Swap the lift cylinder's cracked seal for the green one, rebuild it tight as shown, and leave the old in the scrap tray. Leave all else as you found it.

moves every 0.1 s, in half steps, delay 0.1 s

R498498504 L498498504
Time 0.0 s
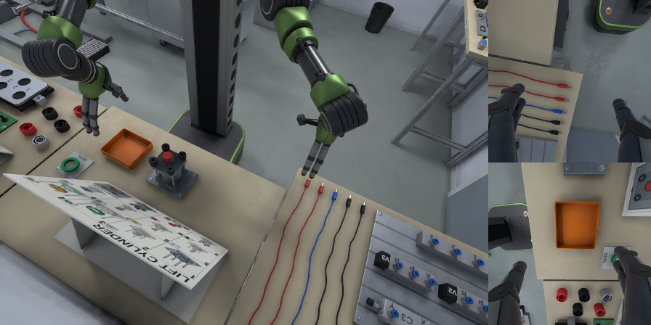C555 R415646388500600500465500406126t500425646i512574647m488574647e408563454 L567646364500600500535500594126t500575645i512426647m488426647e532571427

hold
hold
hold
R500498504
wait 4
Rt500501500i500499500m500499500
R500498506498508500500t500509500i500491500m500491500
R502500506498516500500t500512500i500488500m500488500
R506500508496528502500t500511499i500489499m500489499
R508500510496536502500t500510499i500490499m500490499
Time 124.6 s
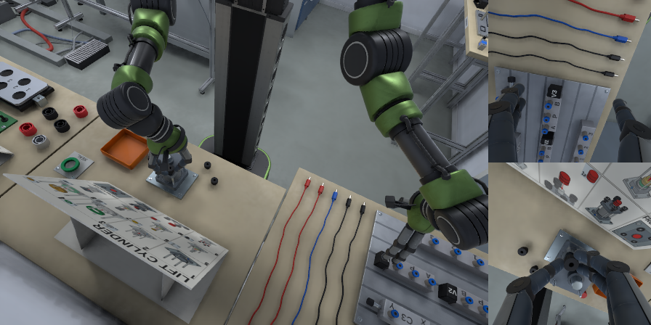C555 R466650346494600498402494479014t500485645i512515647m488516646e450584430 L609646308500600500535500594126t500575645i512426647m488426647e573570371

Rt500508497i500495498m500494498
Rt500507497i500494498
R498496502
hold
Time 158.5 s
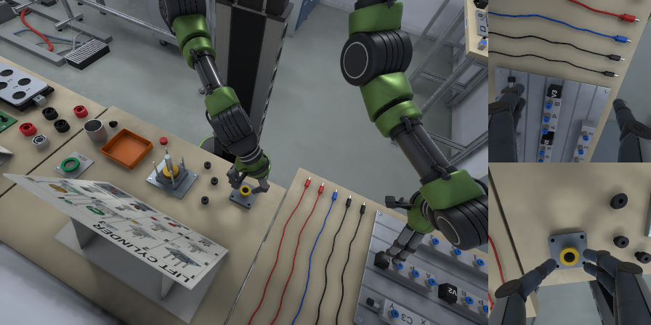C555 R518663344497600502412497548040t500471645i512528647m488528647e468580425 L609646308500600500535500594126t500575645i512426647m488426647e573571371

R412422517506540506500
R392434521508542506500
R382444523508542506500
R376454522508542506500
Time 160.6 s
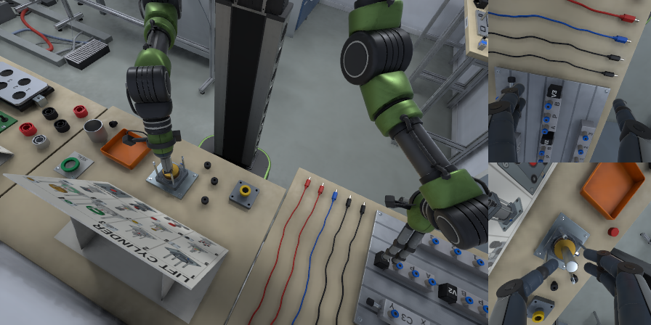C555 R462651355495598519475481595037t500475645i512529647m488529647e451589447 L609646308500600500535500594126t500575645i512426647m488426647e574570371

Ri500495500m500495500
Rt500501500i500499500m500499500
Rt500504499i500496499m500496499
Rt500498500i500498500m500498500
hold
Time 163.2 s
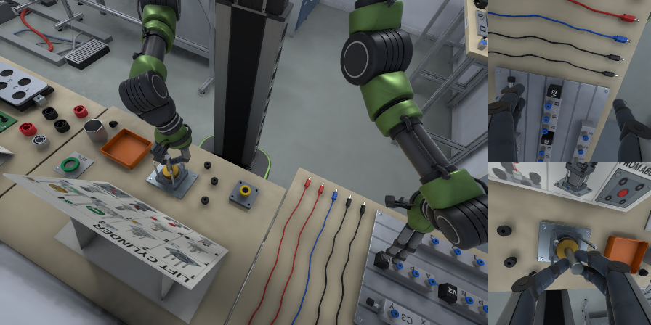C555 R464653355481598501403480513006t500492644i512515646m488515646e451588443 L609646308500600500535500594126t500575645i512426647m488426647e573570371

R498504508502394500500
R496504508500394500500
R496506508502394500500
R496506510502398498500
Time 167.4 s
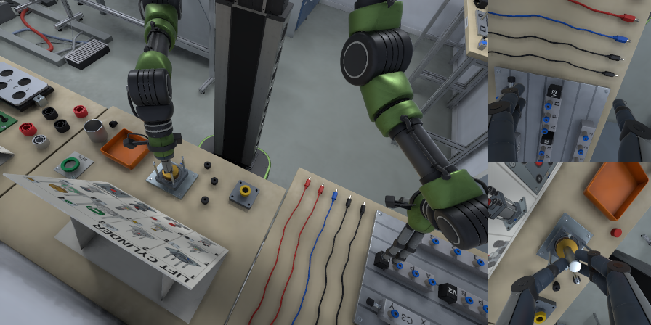C555 R462651353494598518474481595010t500489646i512515647m488517647e452589446 L609646308500600500535500594126t500575645i512426647m488426647e573570371

R500498510t500512494i500489496
R500504508500492500500t500511496i500491497m500492497
R502508506502452500500t500512494i500490496m500491496
R504508506502406500500t500514494i500489496m500489496
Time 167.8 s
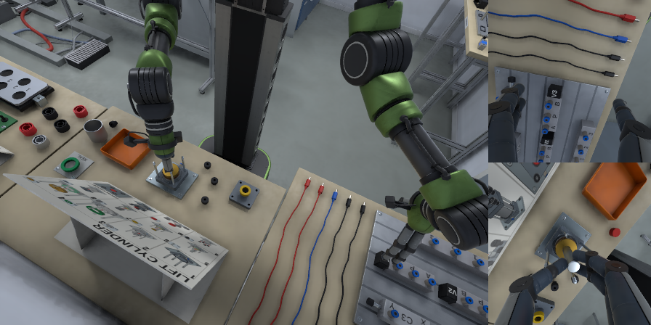C555 R462652354494598518473481594007t500489644i512512646m488514646e451589447 L609646308500600500535500594126t500575645i512426647m488426647e573570371

R506508508500370500500t500510496i500492497m500492497
R506508512500356498500t500511495i500490496m500490496
R504508514500352498500t500513494i500489496m500489496
R502508514502352498500t500515493i500488495m500487495
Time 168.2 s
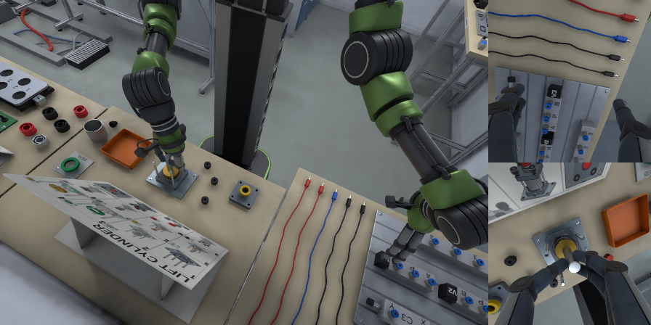C555 R463652355483598511422480559006t500489644i512512646m488514646e451589445 L609646308500600500535500594126t500575645i512426647m488426647e573570371

R500508516502350498500
R498508516502350498500t500514494
R496508516502350498500
R494508514504360500500
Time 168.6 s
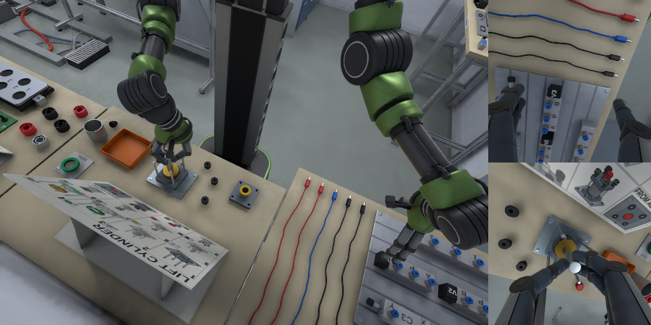C555 R464652356480598494405480477006t500490644i512512646m488514646e451588441 L609646308500600500535500594126t500575645i512426647m488426647e573570371

R496508512504402500500
R496508510504448500500
hold
hold
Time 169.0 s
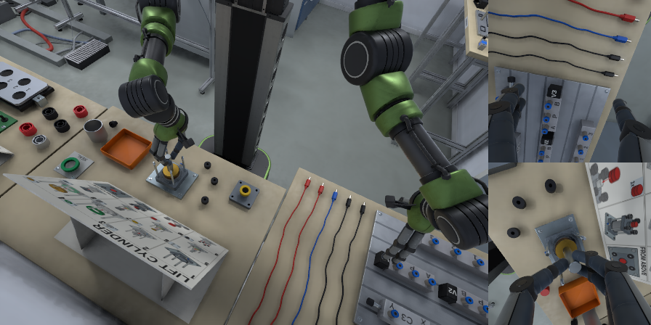C555 R463652357488598484437480425006t500490644i512512646m488514646e452587438 L609646308500600500535500594126t500575645i512426647m488426647e573570371

hold
hold
R496506502t500507498i500494498m500493498
R496502500t500499500i500499500m500499500
R496500500t500499500i500501500m500501500
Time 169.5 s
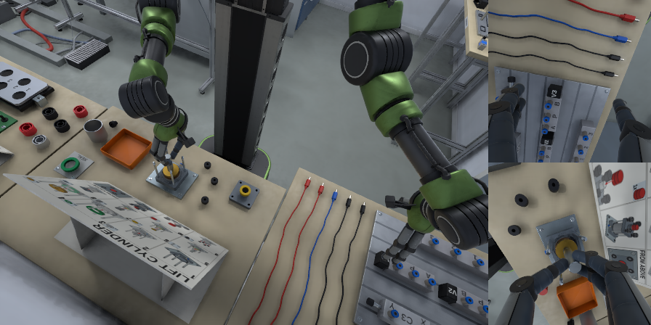C555 R463652357488598484439480423006t500490644i512512646m488514646e452587438 L609646308500600500535500594126t500575645i512426647m488426647e573570371

R496500500500508500500t500498500i500503500m500503500
R498498498500548500500t500497500i500504500m500504500
R500496498500596500500t500492500i500508500m500507500
R502494498500630500500t500491500
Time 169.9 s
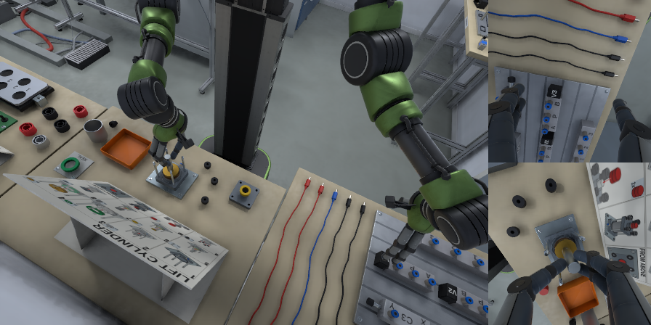C555 R463652356487598486433480428012t500487644i512515646m488517646e452587438 L609646308500600500535500594126t500575645i512426647m488426647e573570371

R502496498500644500500t500492501m500502500
R502498496498646498500t500496501
R500498496498648498500t500499501
R498498496498648498500
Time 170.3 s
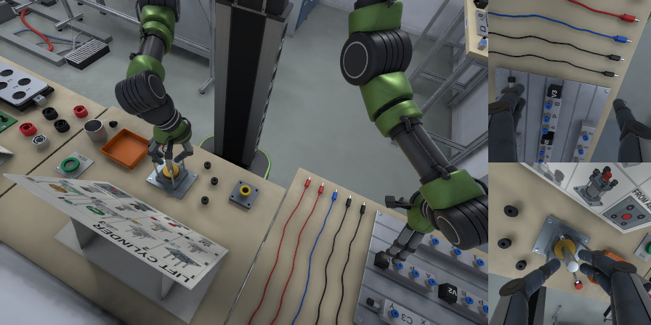C555 R463651355480598500402480498027t500477645i512521646m488522646e451588441 L609646308500600500535500594126t500575645i512426647m488426647e573570371

R496498496498648500500
R494500498498648500500
R494500498498638500500
R498498498496598500500
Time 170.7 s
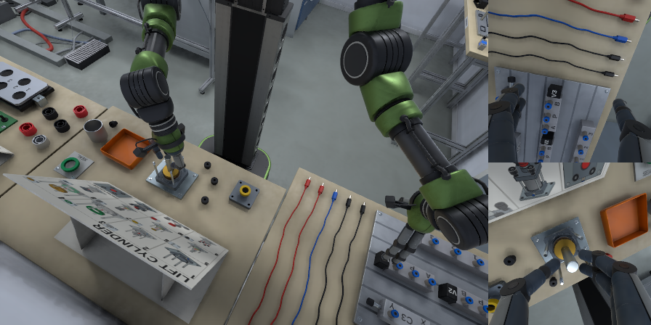C555 R463651354487598516437479575027t500477645i512521646m488521646e451589445 L609646308500600500535500594126t500575645i512426647m488426647e573570371

R500498500496552500500
R500500502498518500500
Rt500498501
R498500502t500497501
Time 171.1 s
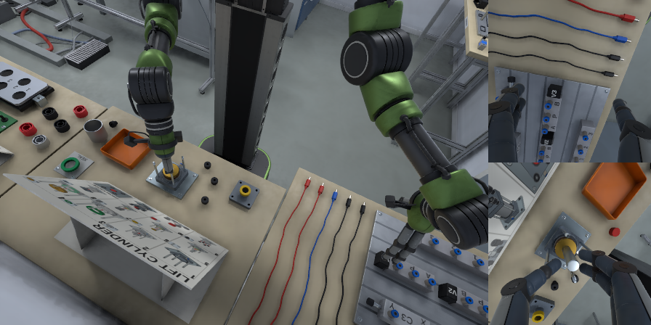C555 R463651354495598518474481595025t500479645i512521646m488521646e451589447 L609646308500600500535500594126t500575645i512426647m488426647e573570371

hold
Rt500504500i500496500m500496500
R498502500
Rt500505500
Rt500505500i500496500m500496500
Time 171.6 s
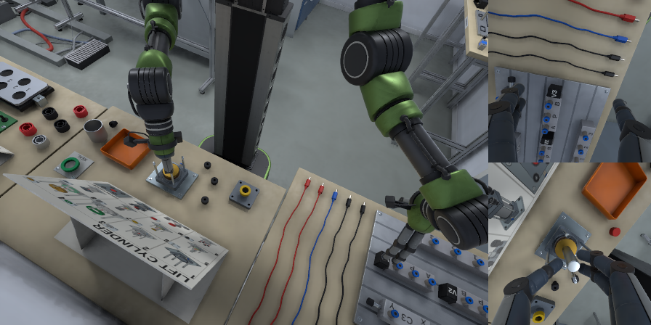C555 R462652354495598518474481595019t500482645i512518646m488518646e451589447 L609646308500600500535500594126t500575645i512426647m488426647e573570371

Rt500505500i500496500
Rt500505500i500496500m500496500
Rt500505500i500496500m500501500
Rt500502499i500499500m500499500
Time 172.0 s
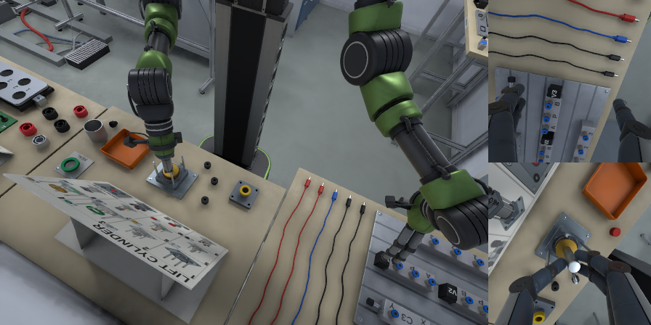C555 R462652354495598518474481595011t500487646i512515646m488516646e452589446 L609646308500600500535500594126t500575645i512426647m488426647e573570371

R500502502500474500500t500509496i500494498m500493498
R502506506500428500500t500514492i500489495m500487495
R504506508500384500500t500511494i500491496m500490496
R504506510500362500500t500511495i500491496m500489496
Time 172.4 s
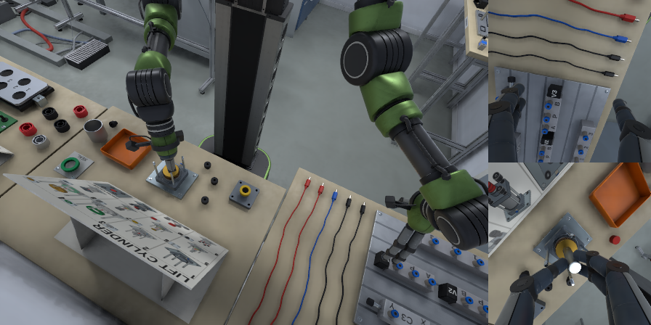C555 R463652354490598517453480586007t500490644i512513646m488515646e451589446 L609646308500600500535500594126t500575645i512426647m488426647e573570371

R504504512500354498500t500513495i500490496m500489496
R504504512502352498500t500515494i500489496m500487496
R502506514502350498500t500515493i500488496m500487495
R500506514502350498500
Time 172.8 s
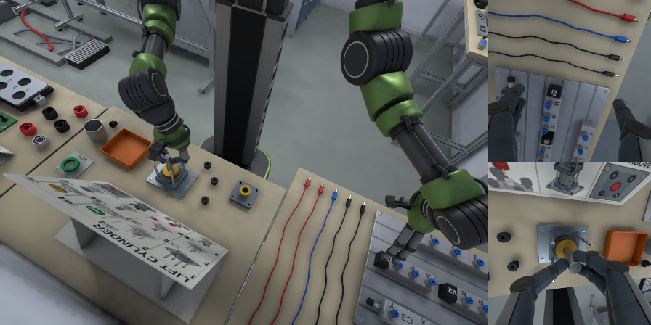C555 R463652355480598504404480520006t500490644i512513646m488515646e451588443 L609646308500600500535500594126t500575645i512426647m488426647e573570371

R496506514502352498500m500486495
R494506514502352500500
R494504512502378500500
R496506510504424500500
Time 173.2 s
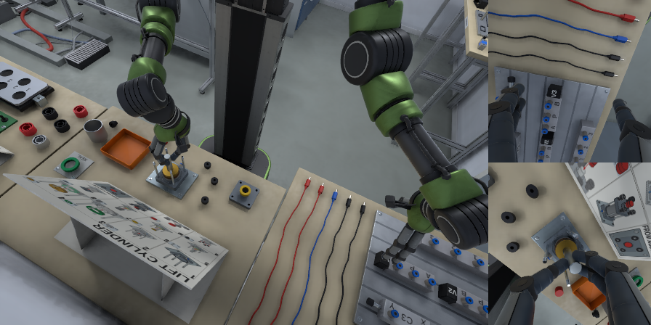C555 R463652356484598487423480439006t500490644i512512646m488515646e451587439 L609646308500600500535500594126t500575645i512426647m488426647e573570371

hold
hold
hold
hold
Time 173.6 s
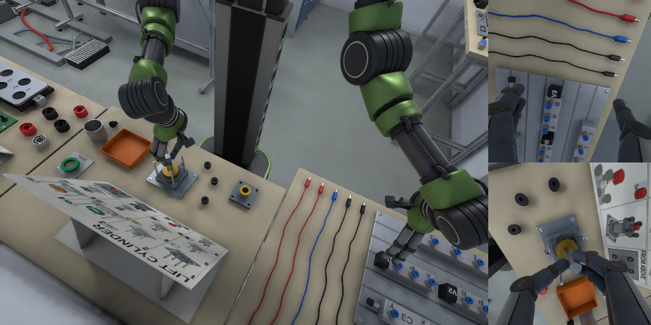C555 R463652357488598485439481423006t500491644i512512646m488515646e452587438 L609646308500600500535500594126t500575645i512426647m488426647e573570371

R498502502t500510496i500491497m500489497
R496500498t500503499i500497499m500496499
R496498498t500499500i500501500m500501500
R496496498500508500500t500498500i500502500m500502500
R498496498500550500500t500498500i500503500m500503500
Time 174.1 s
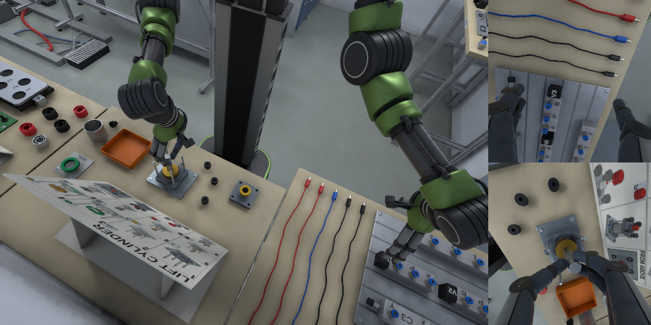C555 R463652356488598485439481423009t500489644i512513646m488516646e452587437 L609646308500600500535500594126t500575645i512426647m488426647e573570371

R500494496498596500500t500497500i500504500m500504500
R502494498500630500500t500491500i500507500m500506500
R502496498500644500500t500490500m500504500
R500498496500648498500t500493501m500501500
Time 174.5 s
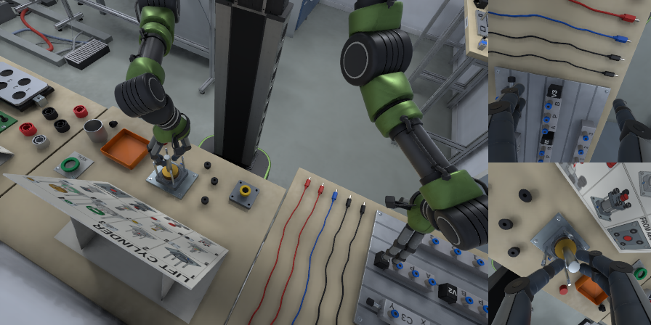C555 R463651355481598494408480466021t500482644i512519646m488521646e451587439 L609646308500600500535500594126t500575645i512426647m488426647e573570371

R498498496498648500500
R498498496498648500500
R496498496498648500500
R496500498498648500500
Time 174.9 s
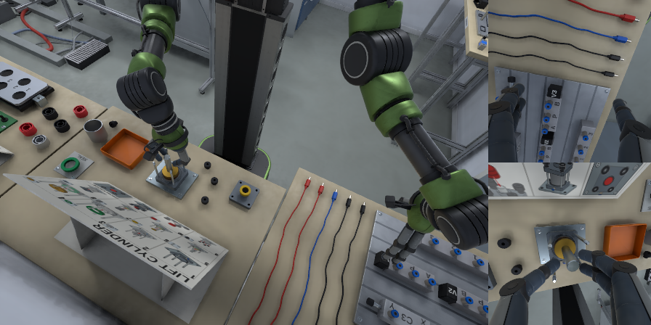C555 R463651355483598511416479550027t500477645i512521646m488521646e451588443 L609646308500600500535500594126t500575645i512426647m488426647e573570371

R496498498496638500500
R498498498496598500500
hold
R498500502498518500500
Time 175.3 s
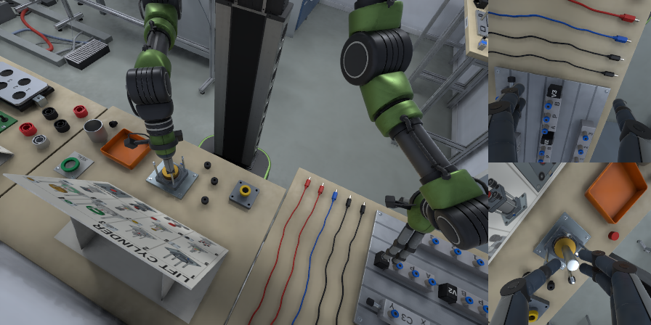C555 R462651354494598519470480593026t500479645i512521646m488521646e451589446 L609646308500600500535500594126t500575645i512426647m488426647e573570371

hold
Rt500498501
R500500502
R498500502t500504500i500496500m500496500
R496500500t500504500
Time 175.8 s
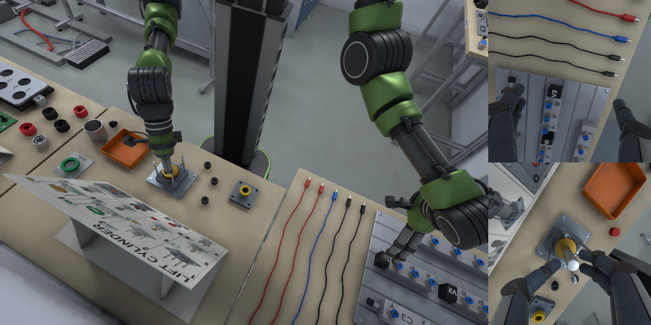C555 R462651354495598518474481595025t500479645i512521646m488521646e451589447 L609646308500600500535500594126t500575645i512426647m488426647e573570371

R496502498t500505500m500496500
Rt500504500i500496500m500496500
Rt500504500i500496500m500496500
R498498502t500505500i500496500m500501500
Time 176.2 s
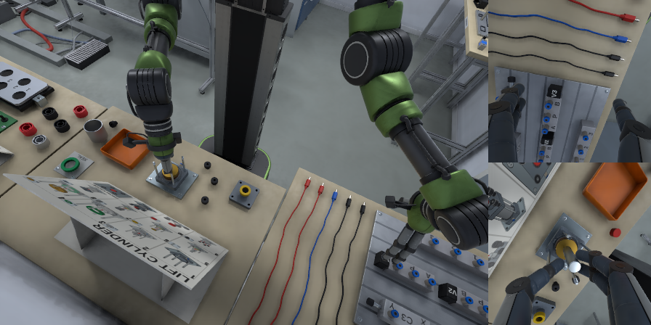C555 R462652353495598518474481595015t500484645i512517646m488517646e451589446 L609646308500600500535500594126t500575645i512426647m488426647e573570371

Rt500504500i500496500m500501500
Rt500505500i500501500
R500500504500474500500t500501500i500499500m500499500
R504504506502428500500t500505497i500495498m500494498
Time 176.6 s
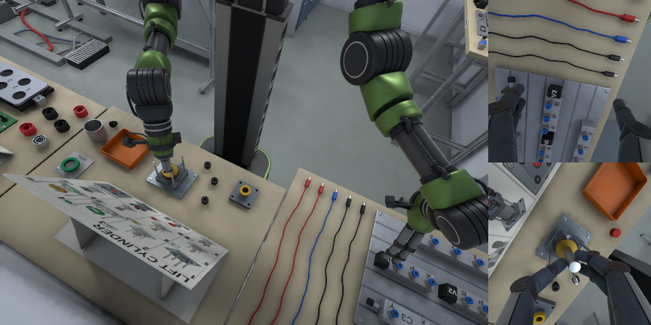C555 R462652353495598518473481594011t500488646i512516647m488518647e451589446 L609646308500600500535500594126t500575645i512426647m488426647e573570371

R506506508502384500500t500510495i500490496m500491497
R506506510500362500500t500511494i500490496m500490496
R506506512500354498500t500512494i500490496m500490496
R504504512500352498500t500513494i500490496m500488496
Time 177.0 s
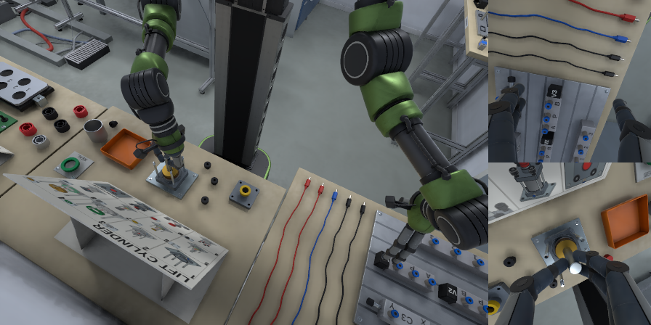C555 R463652354483598512422479559007t500490644i512513645m488516646e451589445 L609646308500600500535500594126t500575645i512426647m488426647e573570371

R504504514500350498500t500514494i500489496m500487496
R500504514502352498500
R498504514502352498500
R496504514502352500500
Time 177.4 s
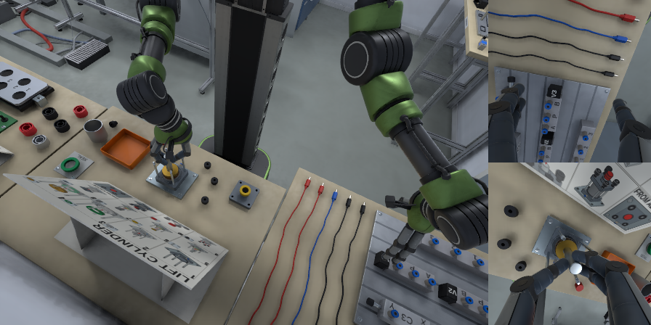C555 R463652355480598495405480477006t500491644i512512645m488516646e451588441 L609646308500600500535500594126t500575645i512426647m488426647e573570371

R496504514502378500500
R498504510504424500500
hold
hold
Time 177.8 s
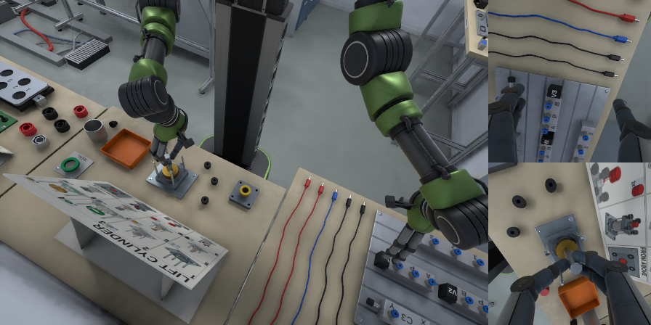C555 R463652357488598484438480424005t500491643i512511645m488516646e452587438 L609646308500600500535500594126t500575645i512426647m488426647e573570371

Rm500485495
hold
R498504504t500509496i500492497m500489496
R496502500t500503499i500497499m500496499
R494498498t500499500i500501500m500501500
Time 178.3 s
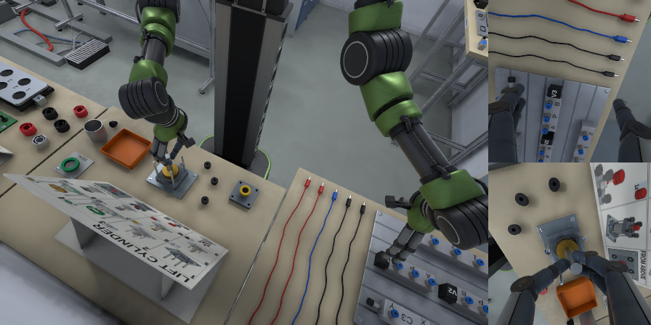C555 R463652357488598485439481423006t500491644i512512645m488517646e452587438 L609646308500600500535500594126t500575645i512426647m488426647e573570371

R496496498t500498500i500502500m500502500
R496494498500510500500t500497500i500504500m500503500
R498494498498550500500t500496500i500505500m500504500
R500492496498596500500t500490501i500508501m500506500
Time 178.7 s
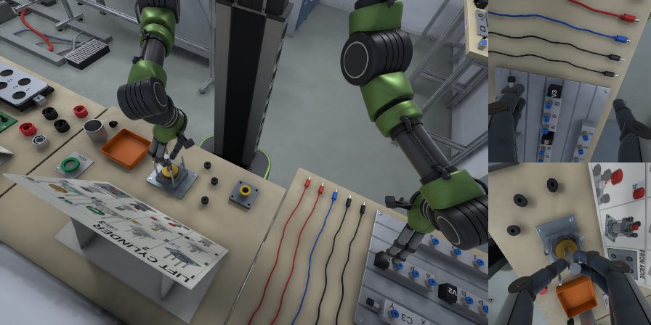C555 R463652356487598486437481425012t500487644i512514645m488520646e452587437 L609646308500600500535500594126t500575645i512426647m488426647e573570371

R502494498500630500500t500489501i500506501m500503500
R502496498500644500500t500493501m500499500
R500498496500646498500m500498500
R498500496498648498500
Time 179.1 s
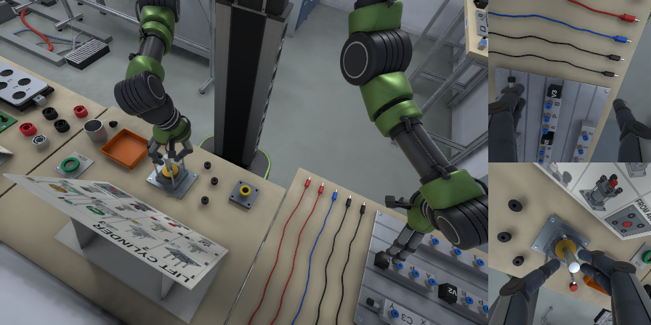C555 R463651355480598498403480487027t500477645i512521646m488522646e451587440 L609646308500600500535500594126t500575645i512426647m488426647e573571371

R498500496498648500500
R496498496498648500500
R496498498498648500500
R496498498498638500500
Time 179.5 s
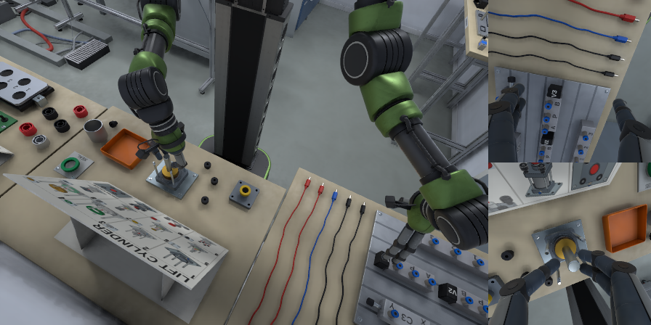C555 R462651354485598515429479567027t500477645i512521646m488522646e451588444 L609646308500600500535500594126t500575645i512426647m488426647e573570371

R498498498496598500500
R498498500496552500500
hold
hold
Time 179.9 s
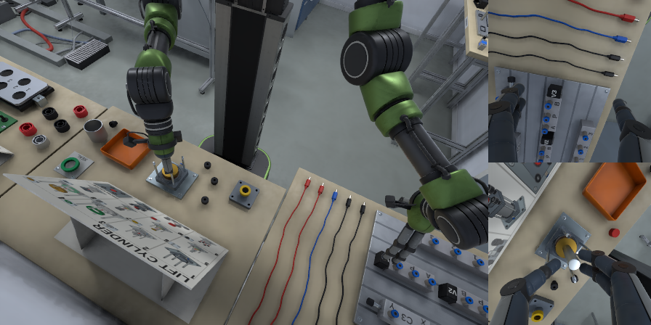C555 R462651354495598518473481594026t500478645i512521646m488521646e451589446 L609646308500600500535500594126t500575645i512426647m488426647e573570371

R500500502
hold
R498500502t500504500i500496500m500496500
R496502504
Ri500495500m500496500
R496502504t500504500i500495500m500496500
